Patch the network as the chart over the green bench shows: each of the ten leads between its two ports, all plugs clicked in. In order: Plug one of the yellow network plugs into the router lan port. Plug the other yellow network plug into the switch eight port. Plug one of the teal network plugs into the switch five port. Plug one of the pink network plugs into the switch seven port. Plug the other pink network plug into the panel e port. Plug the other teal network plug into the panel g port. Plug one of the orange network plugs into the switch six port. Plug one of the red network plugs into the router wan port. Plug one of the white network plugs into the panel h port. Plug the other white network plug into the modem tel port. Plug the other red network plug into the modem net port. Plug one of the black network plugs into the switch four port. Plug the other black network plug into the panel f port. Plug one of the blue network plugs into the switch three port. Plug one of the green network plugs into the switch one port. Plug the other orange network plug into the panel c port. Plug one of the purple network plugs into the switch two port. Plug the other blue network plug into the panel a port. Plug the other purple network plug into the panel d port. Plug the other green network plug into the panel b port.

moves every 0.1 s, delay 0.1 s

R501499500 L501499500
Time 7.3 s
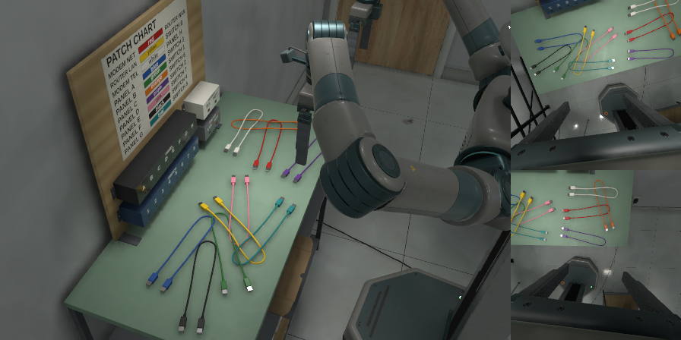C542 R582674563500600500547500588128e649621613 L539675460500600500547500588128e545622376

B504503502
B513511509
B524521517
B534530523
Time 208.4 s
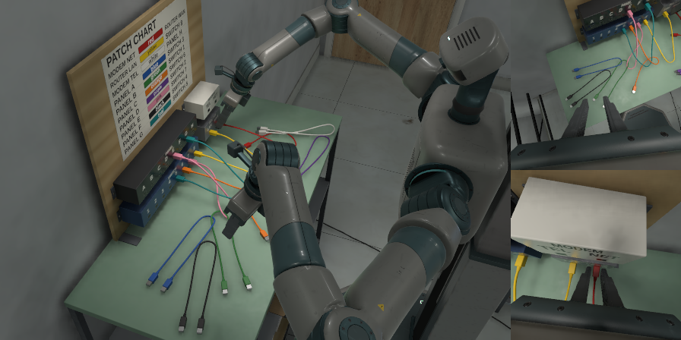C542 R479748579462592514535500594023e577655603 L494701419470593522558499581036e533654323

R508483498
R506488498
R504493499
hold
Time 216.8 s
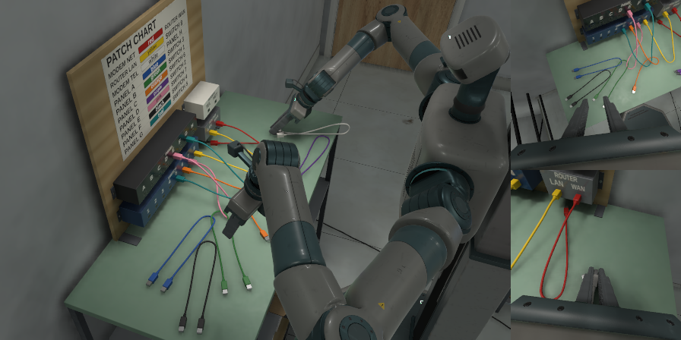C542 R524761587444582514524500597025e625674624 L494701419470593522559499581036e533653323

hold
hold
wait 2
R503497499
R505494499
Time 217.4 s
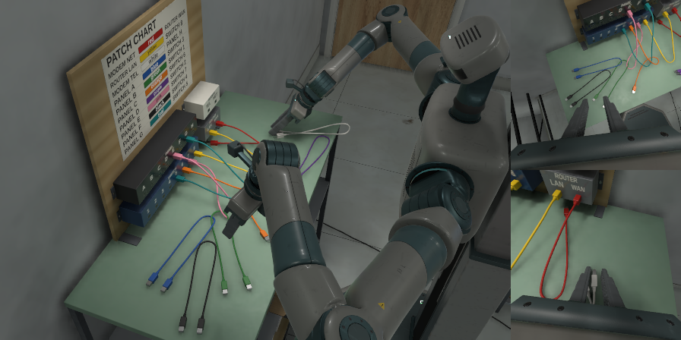C542 R525761587444582514524500597025e626674625 L494701419470593522559499581036e533653323

R508487498500500500505
R510480497
R510476497500500500504
R508477498
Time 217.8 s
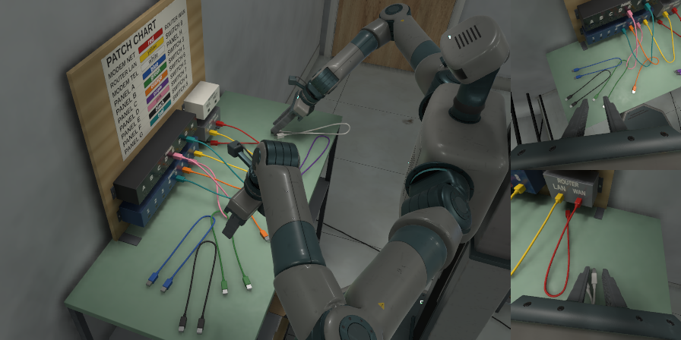C542 R527756586444582514524500597034e629673625 L494701419470593522559499581036e533653323

R506481499
hold
hold
hold
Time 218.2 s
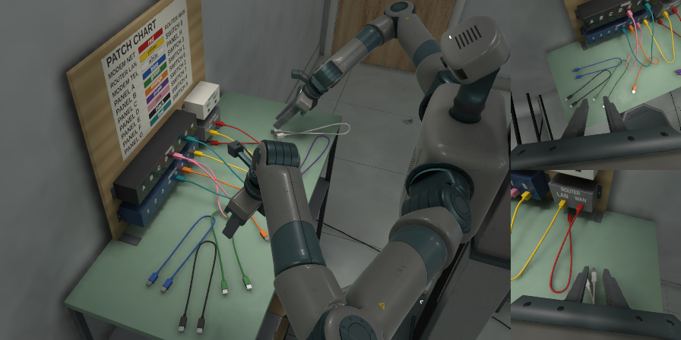C542 R528752586444582514524500597034e631671625 L494701419470593522559499581036e533653323

hold
R502497498501497500500
R504495497501493500500
R508495494500487500500
R512495491500481500500
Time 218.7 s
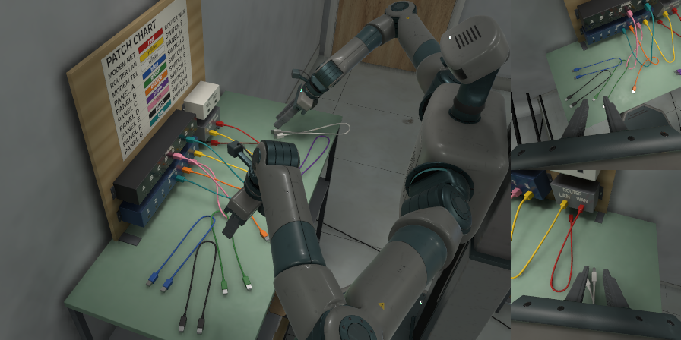C542 R529751585444582512520500598034e634671625 L494701419470593522559499581036e533653323

R515497488500477500500
R515499487500476500500
R513501489500480500500e519498500
R509502492500486500500
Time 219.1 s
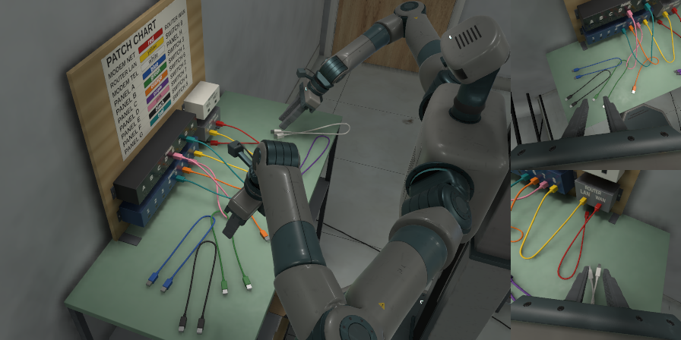C542 R533751582443582498496499600034e642671625 L494701419470593522559499581036e533654323

R506502495500491500500
hold
hold
hold
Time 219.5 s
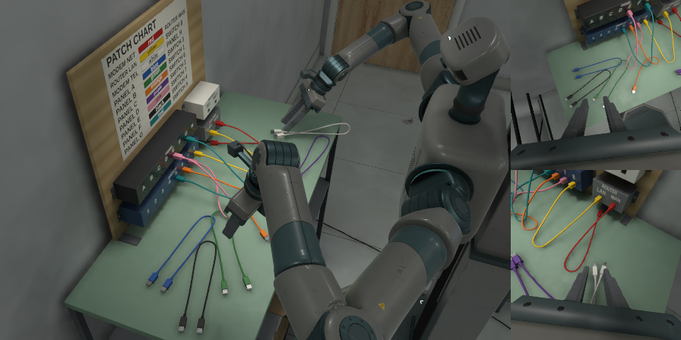C542 R535751580443582492486499599034e644671625 L494701419470593522559499581036e533654323

hold
hold
R496502498500496500495
R490504496500492500481
R481508494500487500500
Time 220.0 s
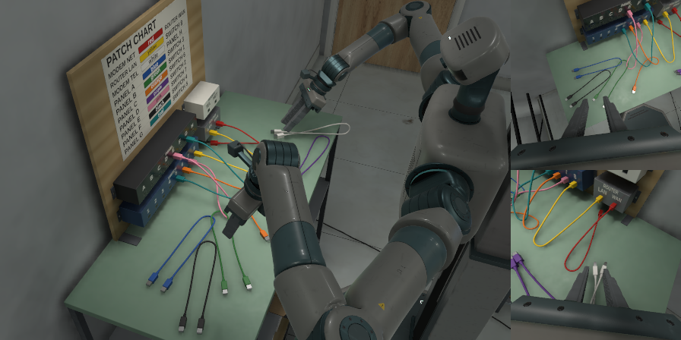C542 R534752580443582491483499599016e643671625 L494701419470593522559500581036e533654323

R475511492500484500500
R474515491500486500500
R477518492499491500500
R483518493500495501500
